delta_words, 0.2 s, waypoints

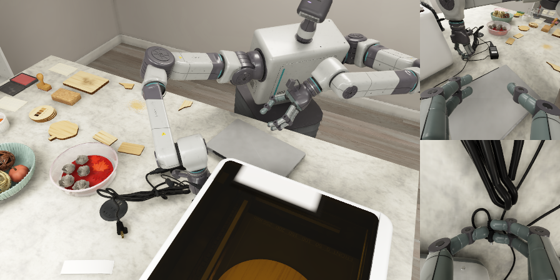R -24 845 620, 10 99 3, 20 -5 98, 4, tips 0 -11 129, 12 9 130, -12 12 130. L 190 674 823, -78 59 -20, -25 0 97, 60, tips 0 39 145, 12 -38 146, -12 -38 147. Camera 1748, 0 68 73, 100 0 0

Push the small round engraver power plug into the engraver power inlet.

R up 2 away 1 tipaway 0 close 4t500512492i500490494m500489495 L right 0 open 1t500501501i500500500m500500500
